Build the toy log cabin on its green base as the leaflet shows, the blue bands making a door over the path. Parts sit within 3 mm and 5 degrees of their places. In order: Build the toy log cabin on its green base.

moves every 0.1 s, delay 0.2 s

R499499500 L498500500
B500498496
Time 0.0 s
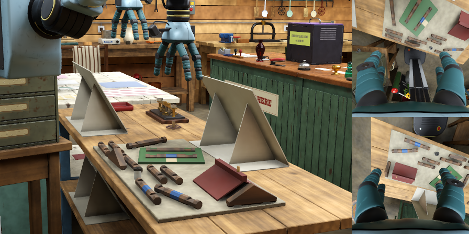C511 R501540599500600500437500578112t519434631i519566631m481566631r481434631e485460528 L462520682500600500563500422112t519566631i519434631m481434631r481566631e390478706

B500494487
B500489475
L501499497 B500483462
B500477449
B499473439
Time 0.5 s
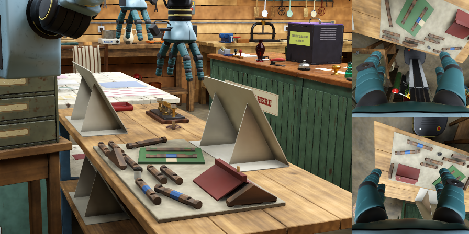C511 R503540592500600499441500581112t519434631i519566631m481566631r481434631e485460523 L468520677500600499559500419112t519566631i519434631m481434631r481566631e395478704

B499469431
B499467426
B499465422
R498500499 L498499499 B498465420
B498465421
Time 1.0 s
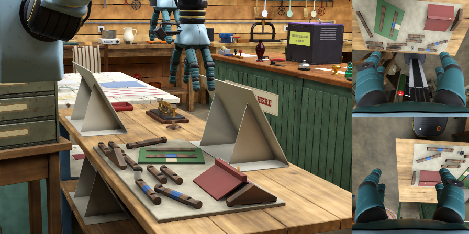C511 R509540552499600500462500592112t519434631i519566631m481566631r481434631e476460492 L495520642500600500539500408112t519566631i519434631m481434631r481566631e429478687

B499466424
B499468429
B499472437
B499477447
B500482459
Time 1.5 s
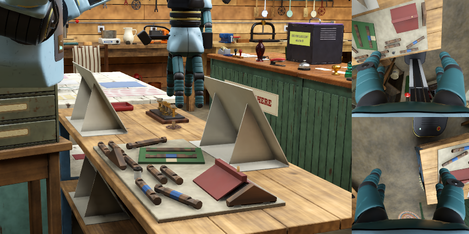C511 R503541505499600500488500599112t519434631i519566631m481566631r481434631e455460456 L515520596500600500512500401112t519566631i519434631m481434631r481566631e463478657

B500487471
B500492484
hold
R499499502
hold
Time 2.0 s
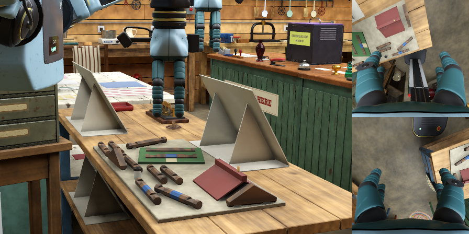C511 R497541486500600500499500600112t519434631i519566631m481566631r481434631e441460442 L519520576500600500501500400112t519566631i519434631m481434631r481566631e477478640

hold
hold
hold
L501499512500499499500t500488500i500512500m500512500r500488500
L504498527
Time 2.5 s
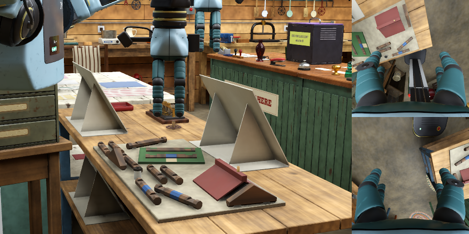C511 R497540487500600500499500600112t519434631i519566631m481566631r481434631e441460441 L519520576500600500501500400112t519566631i519434631m481434631r481566631e477478639

L508497545500497498500t500489500i500511500m500511500r500489500
L510496558500497498500t500489499i500510499m500510499r500490499
L512496567501495497500t500489500i500511500m500511500r500489500
L513496572501495497500t500489500i500511500m500511500r500489500
L514496575501494496500t500488500i500512500m500512500r500488500
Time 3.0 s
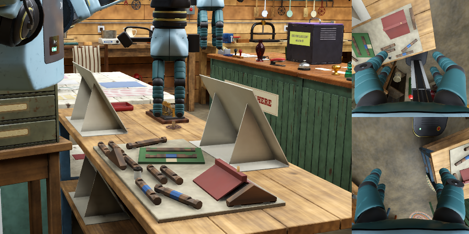C511 R497540487499600500499500600112t519434631i519566631m481566631r481434631e441460441 L521519589502600500504500400085t519550631i519449631m481449631r481551631e474479646

L514496576501494496500t500488500i500511500m500511500r500489500e476507529
L514496577502494496500t500488500i500511500m500511500r500489500e477506525
L514495577502494496500t500488500i500512500m500512500r500488500e477505522
L514495576502494496500t500495500i500512500m500512500r500488500
L514495576502494496500t500495500i500505500m500505500r500495500
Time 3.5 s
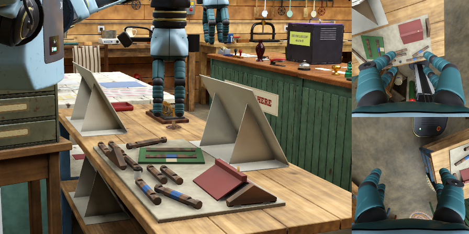C511 R497540487500600500499500600112t519434631i519566631m481566631r481434631e441460441 L527518615506600500510500401054t519533631i519463631m481463631r481537631e464483659

L514496576502494496500t500497500i500506500m500506500r500494500
L514495576502494496500t500493499i500509498m500509498r500491498
L514495576502494496500t500499500i500503500m500503500r500497500
L514495576502494496500
L513496575502494496500
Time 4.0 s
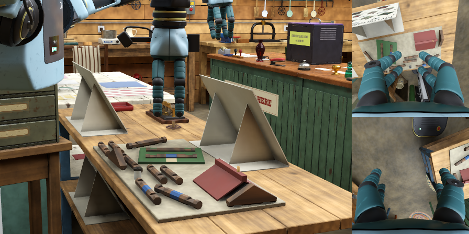C511 R497540487500600500499500600112t519434631i519566631m481566631r481434631e441460441 L533516647511599502519500402030t519523631i519477631m481477631r481523631e457485665

L513496572502494496500r500501500
L512496565503495496500
L511496558503496496500
L509496548503497497500
L506496538
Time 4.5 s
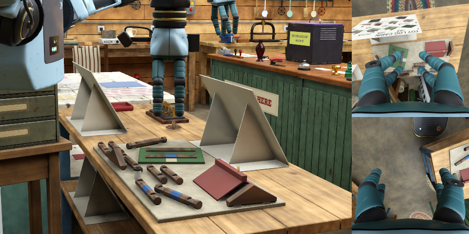C511 R497540487500600500499500600112t519434631i519566631m481566631r481434631e441460441 L539515675515599504526500403033t519525631i519476631m481476631r481524631e458486664

L504497524502498498500
hold
hold
L499499501
hold
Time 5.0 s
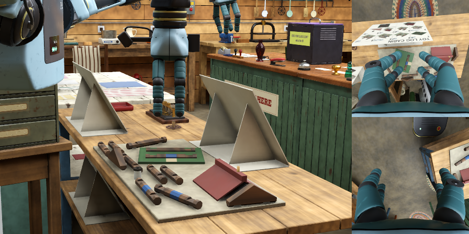C511 R497540487500600500499500600112t519434631i519566631m481566631r481434631e441460441 L541514687517598506529501404033t519525631i519476631m481476631r481524631e463484660

hold
hold
hold
L498499498
L498498498
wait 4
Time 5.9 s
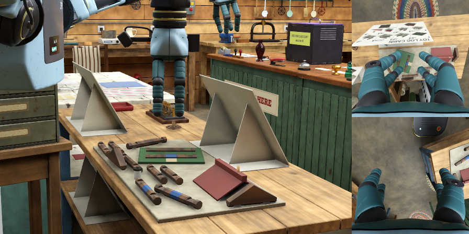C511 R497540487500600500499500600112t519434631i519566631m481566631r481434631e441460441 L542514687518598507529502404033t519525631i519476631m481476631r481524631e463484661

L498500499
L498502499
R499499499e499505501 L498506499e502504497
Re497509501 L498510499e502508497
Re496514500 L499514499e503513496
Re495516500 L499517499e503517497
Re495518501 L499520499e503521498
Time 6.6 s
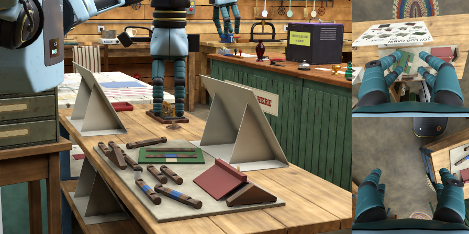C511 R497540487500600500499500600112t519434631i519566631m481566631r481434631e440462441 L541516687517598507529502404033t519525631i519476631m481476631r481524631e462485661

R499499500e494520501 L498523499e502525498
Re494522502 L498526499e502527498
Re494524502 L498528499e502529498
Re495524503 L498529499e502530498
Re495524503 L498528499e502530498
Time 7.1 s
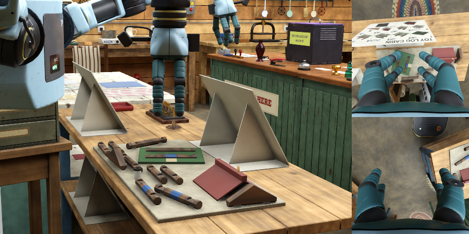C511 R497540487500600500499500600112t519434631i519566631m481566631r481434631e438469441 L542524687517598507529502404033t519525631i519476631m481476631r481524631e462493660

Re496523504 L498528499e502529498
Re497522504 L498527499e502528498
Re497520504 L498525499e502526498
R498500499e498518504 L499523499e502523498
Re499516503 L499520499e502520498
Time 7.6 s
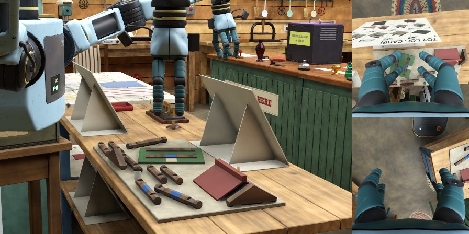C511 R497540487500600500499500600112t519434631i519566631m481566631r481434631e435478442 L541536687517598507529502404033t519525631i519476631m481476631r481524631e462505660

Re499513503 L499516499e502517498
R499501499 L498512499e502512499
L498508499e502508499
Le502505500
hold
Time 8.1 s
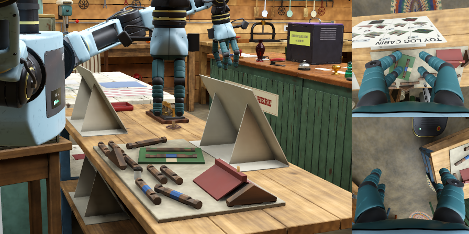C511 R497540487500600500499500600112t519434631i519566631m481566631r481434631e434484444 L542543687517598507529502404033t519525631i519476631m481476631r481524631e462512660

hold
hold
hold
L494506493500496501500t500499500i500501500m500501500
L488514486499491501500t500496499i500507498m500507498r500494499
L482523479499485502500t500499500i500501500m500501500r500499500
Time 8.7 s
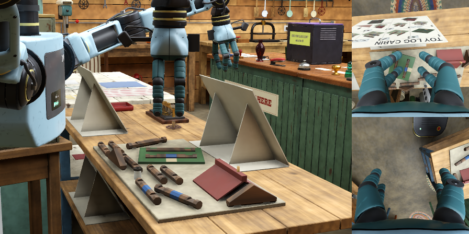C511 R497540487500600500499500600112t519434631i519566631m481566631r481434631e434485444 L541544687517598507529502404033t519525631i519476631m481476631r481524631e462514660

L478528475499481502500t500496499i500507498m500507498r500493498
L476530473498478502500t500500501i500498500m500498500r500501500
L476531473498477502500
L477530473497476502500t500501500i500497501m500497501
L478529474497476502500
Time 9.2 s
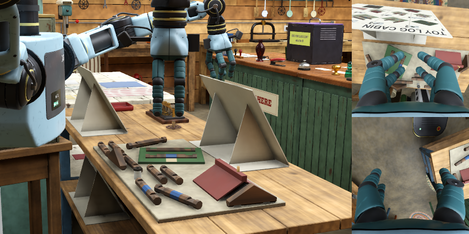C511 R497540487499600500499500600112t519434631i519566631m481566631r481434631e434485444 L537551681515598509543502410025t519522631i519480630m481480630r481520630e454518668

L478528475497476502500
L479528476497476502500
L479527476497476502500
L480526476497476502500
L480526476497477502500
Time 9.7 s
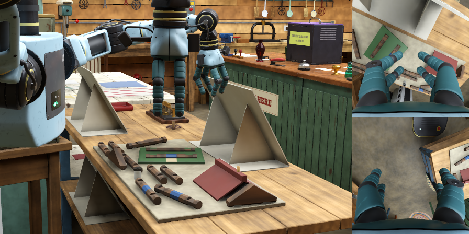C511 R497540487499600500499500600112t519434631i519566631m481566631r481434631e434485444 L528563670509599511571501430028t519522631i519477631m481477631r481522631e448523672

L480526477497477502500
L480526477497477502500
L480526478497477502500
L480526477497477501500
L480526477497476501500
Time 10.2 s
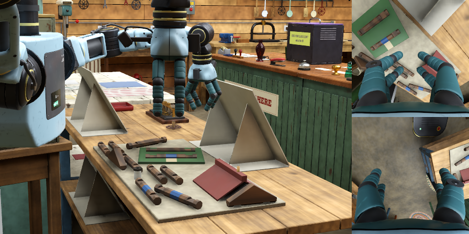C511 R497540487499600500499500600112t519434631i519566631m481566631r481434631e434485444 L520574662504600509590501456028t519522631i519477631m481477631r481522631e444526674

L480526477497476500500
L480526477497477500500
L479527477497477500500
L479528476497477500500
L478528475497477500500
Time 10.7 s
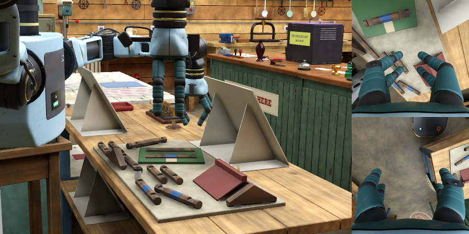C511 R497540487499600500499500600112t519434631i519566631m481566631r481434631e434485444 L513584653501600506599500486028t519522631i519477631m481477631r481522631e440529675

L478529475496477500500
L477530474496477500500
L477530474497477500500
L478528475497479499500
L481524478498483499500
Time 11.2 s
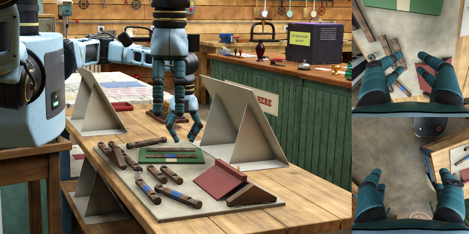C511 R497540487499600500499500600112t519434631i519566631m481566631r481434631e434485444 L505595643500600503599500516028t519522631i519477631m481477631r481522631e437532676

L486517485498489499500
L492509491499494500500
hold
hold
hold
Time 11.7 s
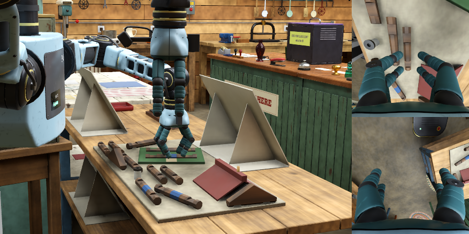C511 R497540487499600500499500600112t519434631i519566631m481566631r481434631e434485444 L499604636500600500593500537028t519522631i519477631m481477631r481522631e436533677

hold
L497510500
L496521500
L496530500e506502499
L497532500e508501499
L498527500
